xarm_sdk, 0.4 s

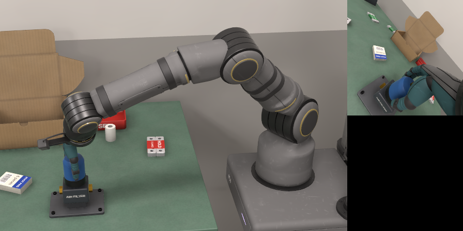R 546 37 99, 1 1 -100, 17 -99 -1, 50, tips 13 8 105, 20 71 105, 6 71 106. Base. Camera 461 1104 808, -11 -87 -48, -99 12 1
arm.set_servo_cartesian([545.9, 37.2, 99.2, -179.6, -0.4, 9.8])
arm.set_gripper_position(530)
arm.move_thumb(12.9, 7.7, 104.5)
arm.move_index(20.1, 70.6, 105.3)
arm.move_middle(5.8, 70.5, 105.6)
base.move(0.0, 0.0, 0.0)

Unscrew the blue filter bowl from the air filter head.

arm.set_servo_cartesian([545.3, 38.9, 98.6, -179.9, 0.1, -17.4])
arm.set_gripper_position(527)
arm.move_thumb(13.0, 8.0, 104.5)
arm.move_index(20.1, 70.4, 105.3)
arm.move_middle(5.7, 70.3, 105.5)
